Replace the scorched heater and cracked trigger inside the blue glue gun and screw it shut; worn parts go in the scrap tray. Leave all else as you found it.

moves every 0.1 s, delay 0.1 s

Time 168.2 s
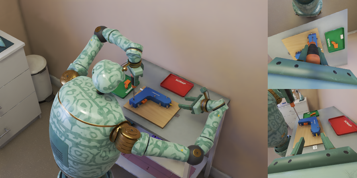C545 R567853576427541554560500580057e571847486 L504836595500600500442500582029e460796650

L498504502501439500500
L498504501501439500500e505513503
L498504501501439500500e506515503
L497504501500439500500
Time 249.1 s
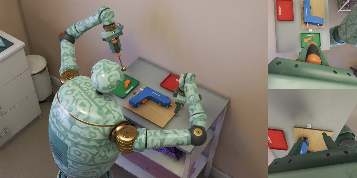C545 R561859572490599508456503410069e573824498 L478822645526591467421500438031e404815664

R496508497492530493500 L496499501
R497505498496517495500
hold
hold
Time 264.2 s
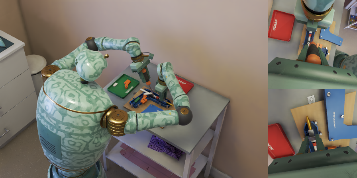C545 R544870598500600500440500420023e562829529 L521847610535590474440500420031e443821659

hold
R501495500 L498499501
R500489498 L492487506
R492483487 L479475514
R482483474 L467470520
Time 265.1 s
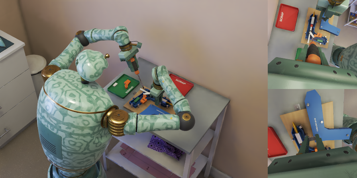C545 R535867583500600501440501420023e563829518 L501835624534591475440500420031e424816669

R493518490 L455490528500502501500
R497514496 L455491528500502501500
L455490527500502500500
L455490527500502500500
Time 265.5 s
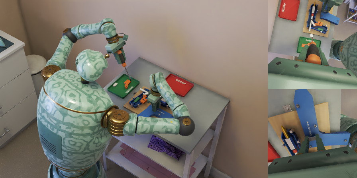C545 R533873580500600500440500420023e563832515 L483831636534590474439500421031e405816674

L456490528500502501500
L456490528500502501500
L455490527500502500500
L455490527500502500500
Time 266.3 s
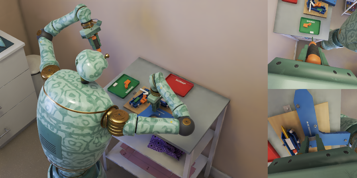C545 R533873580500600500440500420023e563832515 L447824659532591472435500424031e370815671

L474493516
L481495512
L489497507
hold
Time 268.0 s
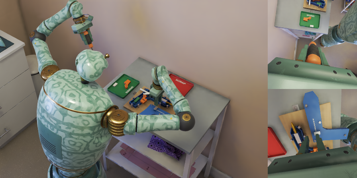C545 R538863587500600500440500420024e563826523 L439822664532591472434500425031e364815669

R517502526
R512508519
R508510512
R504507505
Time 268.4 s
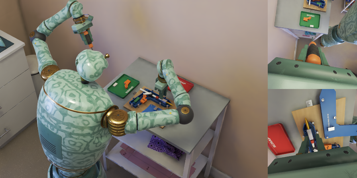C545 R544865597500600500440500420024e562826529 L439822664532591472434500425031e364815669

R501503501
hold
hold
hold
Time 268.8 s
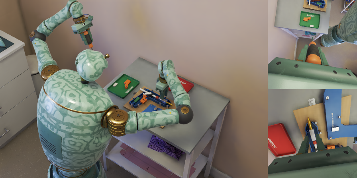C545 R545866598500600500440500420024e562826529 L439822664532591472434500425031e364815669

hold
R499498499
R498498499
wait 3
R500508500
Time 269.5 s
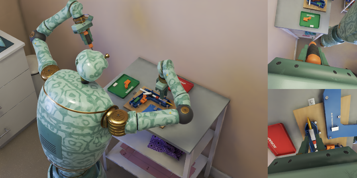C545 R544866598500600500440500420024e562826529 L439822664532591472434500425031e364815669

R499516500
R499519500
R500515499
R500508499
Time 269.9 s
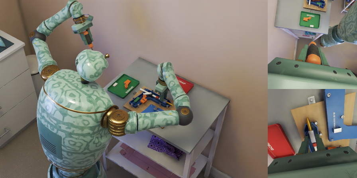C545 R544872598500600500440500420024e562830529 L439822664532591472434500425031e364815669

hold
R499500500
R500500500500499500476
hold
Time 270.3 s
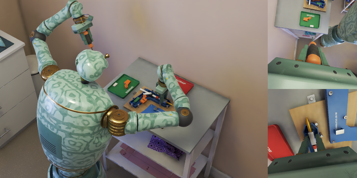C545 R544874598500600500441500420017e562831529 L439822664532591472434500425031e364815669

R500499499500500500500
hold
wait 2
R499491500
R500482498
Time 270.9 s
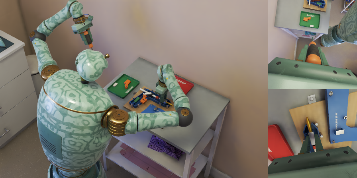C545 R544873598500600500441500420017e562830529 L439822664532591472434500425031e364815669

R500478488
R501481475
R502487463
R503494456
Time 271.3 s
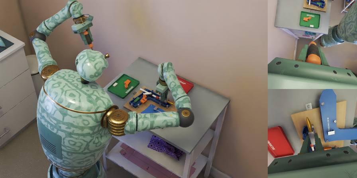C545 R545865589500600501441501420017e563826520 L439822664532590472434500425031e364815668

R503500455
R502505460
R501511469
R501515478
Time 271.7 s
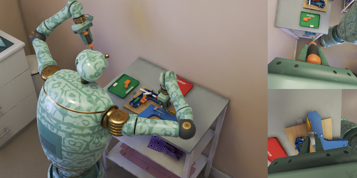C545 R546867573500600501441501420017e562827503 L439822664532590472434500425031e364815668

R501514489
R500512496
R499507499
R499502499500501500500
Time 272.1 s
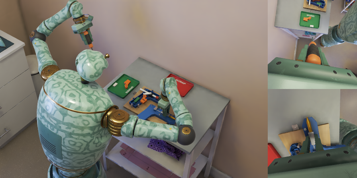C545 R546872570500600500441500419017e561829500 L439822664532591472434500425031e364815668

hold
hold
R500502500500500500510
R500502500500500500507
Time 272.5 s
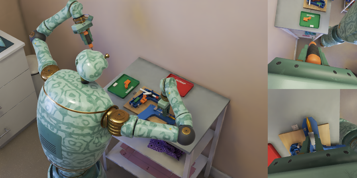C545 R546872570500600500440500420022e561829500 L439822664532591472434500425031e364815669

hold
hold
R499498499
R499493499
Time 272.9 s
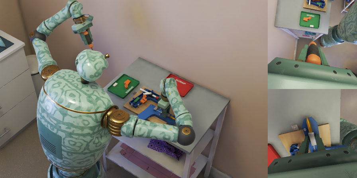C545 R546872570500600500440500420024e561829500 L439822664532591472434500425031e364815669

R500487502
R499482514
R498482527500500500497
R496488540
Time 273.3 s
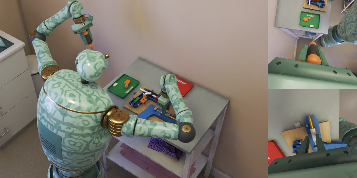C545 R546866575500600500440500420021e562827507 L439822664532591472434500425031e364815668

R496495546
R496501544
R496506538
R497511527
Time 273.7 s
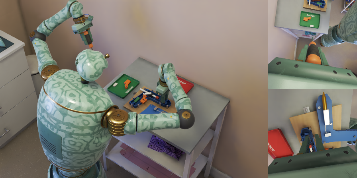C545 R544866593500600500440500420021e562827525 L439822664532591472434500425031e364815669

R499513518
R499508508
hold
hold
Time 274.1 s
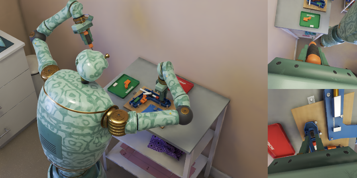C545 R544869598500600500440500420021e562829529 L439822664532591472434500425031e364815669

R500500499
hold
hold
R500508499
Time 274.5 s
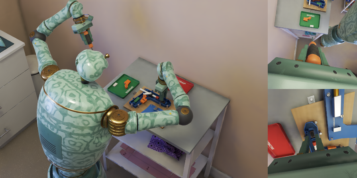C545 R544869598500600500440500420021e562829529 L439822664532591472434500425031e364815669

R500516499500499500500
R500518499
R500515500
hold
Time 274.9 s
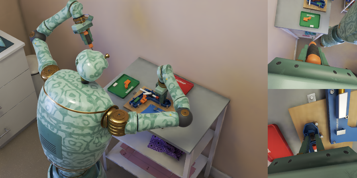C545 R544876598500600500441500419021e562833529 L439822664532591472434500425031e364815669

R499503500
hold
R500500499500500500479
hold
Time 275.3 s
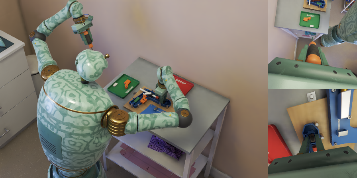C545 R544877598500600500441500419015e562833529 L439822664532591472434500425031e364815669

hold
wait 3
R499495500
R499489500
R499484500
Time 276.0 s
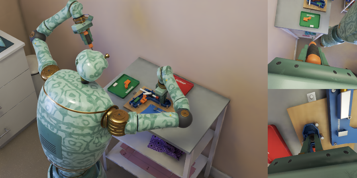C545 R544876598500600500441500419015e562832529 L439822664532591472434500425031e364815669

R501483501
R507481508
R515479517
R523483527
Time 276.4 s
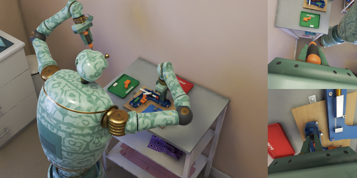C545 R546868600500600500441500419015e561827532 L439822664532591472434500425031e364815669

R528489533
R531496537
R532501538
R531507537
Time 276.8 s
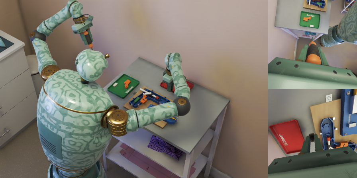C545 R558865614499600500441499419015e557823545 L439822664532591472434500425031e364815669

R530512536
R527517532
R522522526
R514524517
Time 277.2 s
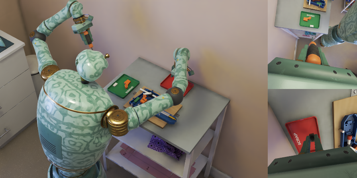C545 R570870629499600500441499420015e549824561 L439822664532591472434500425031e364815669

R508524509
R504520504
R501514501
R500507500
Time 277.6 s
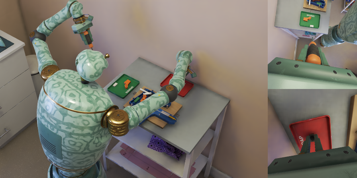C545 R573879632500600500441500419015e546828565 L439822664532591472434500425031e364815669

hold
hold
hold
R500502499500500500510
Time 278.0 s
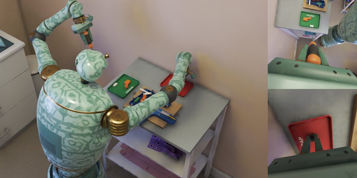C545 R573880632500600500441500419015e546828565 L439822664532591472434500425031e364815668

R500502499500500500506
hold
hold
R499493499
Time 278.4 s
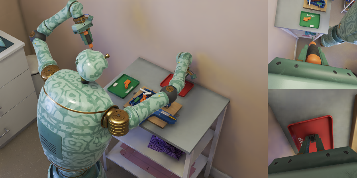C545 R573881632500600500441500419021e546828565 L439822664532591472434500425031e364815669

R499483500
R493477500500495500500
R481478501500485500500
R471484501500472500500
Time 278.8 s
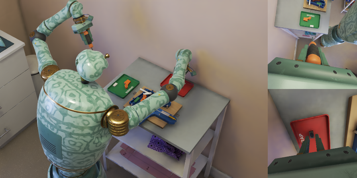C545 R570873633500600500449500414021e547824564 L439822664532591472434500425031e364815669

R467489501500459500500
R466492501500451500500
R465494501500449501500
R465496501500449501500
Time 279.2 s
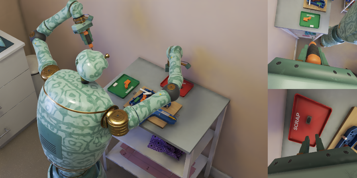C545 R556870633500600500512500401021e549821561 L439822664532591472434500425031e364815669

R465496501500449500500
R465496501500448500500
R465497501500448501500
R465497502500449501500
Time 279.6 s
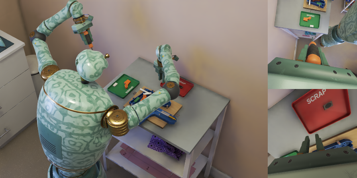C545 R541868634500600500576500435021e548818562 L439822664532591472434500425031e364815669

R465497502500449501500
R465498501500449500500e494497507
R465498501500448500500
R465499501500448501500
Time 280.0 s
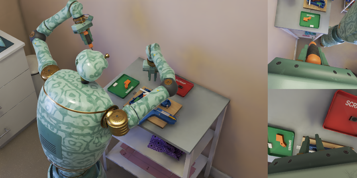C545 R526868635501600500600499505021e545816565 L439822664532591472434500425031e364815668

R465499501500449501500
R465499501500449501500
R465499501500449500500
R465499502501449500500
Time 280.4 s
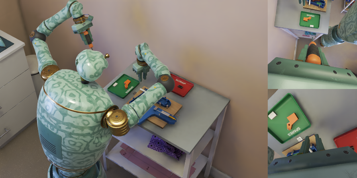C545 R512868636500600500570500571021e541812569 L439822664532591472434500425031e364815668

R465500501500448501500
R466500501500448501500
R465501501500449500500
R465501502500449500500
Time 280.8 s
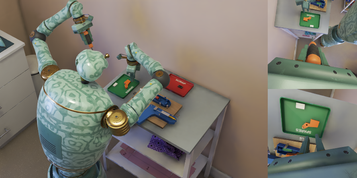C545 R497868636500600500503500600021e535810575 L439822664532591472434500425031e364815669

R465502502500449501500e483499513
R466503501500449501500e483501513
R466504501500448500500e482500512
R468505501501458500500
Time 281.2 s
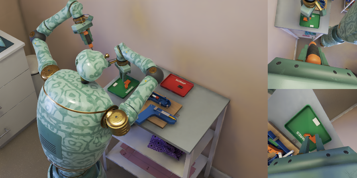C545 R483870637500600500434500575021e527809580 L439822664532591472434500425031e364815668

R473507501500476501500
R483506500500491501500
R492503500
hold
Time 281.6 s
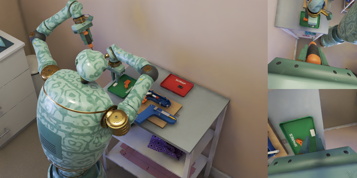C545 R475872638500600500419500559021e522810583 L439822664532591472434500425031e364815668

hold
hold
R501503498500499500479
R501507496
R501512497
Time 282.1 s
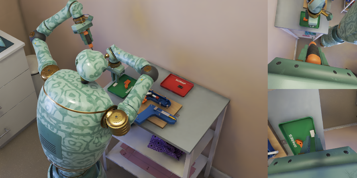C545 R475874637500600500419500558000e523811583 L439822664532591472434500425031e364815668

R500514498
R499513499
R500510499
R503506498
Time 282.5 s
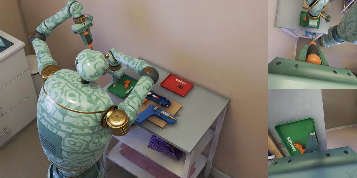C545 R475879637500600500419500558000e523814584 L439822664532591472434500425031e364815668

R506502497
R508501496
R508501496
R508501496
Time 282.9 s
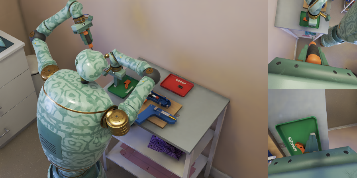C545 R478879636500600500419499558000e526814582 L439822664532591472434500425031e364815668

R507501496
R505501497
hold
hold
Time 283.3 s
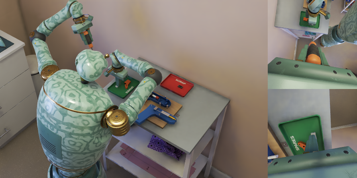C545 R480879635500600500419499558000e527814581 L439822664532591472434500425031e364815668

hold
R500495500
R500488500500500500522
R498482501
R497481502
